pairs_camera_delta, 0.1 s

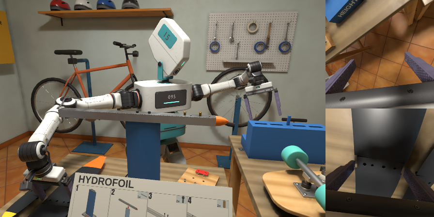R -410 353 781, 4 83 55, -99 -5 15, 128. L 541 35 1051, 22 98 0, -81 18 55, 128. Base. Camera 588, 1 -96 -27

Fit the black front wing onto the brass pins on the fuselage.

R: position x=+0 y=+8 z=+1 rotation rx=-0.1 ry=+0.0 rz=-0.1 | L: position x=+0 y=+0 z=+0 | base forward=+0 left=+0 turn_left=+0.0
